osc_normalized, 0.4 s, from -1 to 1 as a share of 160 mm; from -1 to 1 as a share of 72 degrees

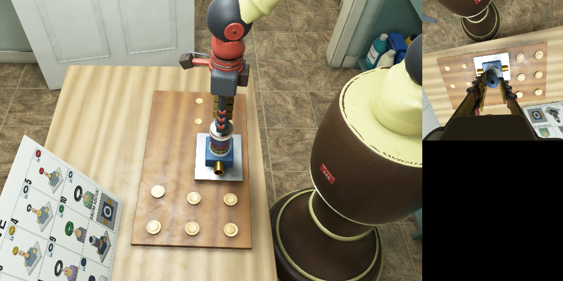R 490 -129 179, -1 0 -100, 53 85 -1, 30. Camera 777 374 864, -28 -53 -80, -91 42 4

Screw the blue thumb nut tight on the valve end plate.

[0.003, -0.001, -0.015, 0.000, 0.000, 0.000, 0.68]
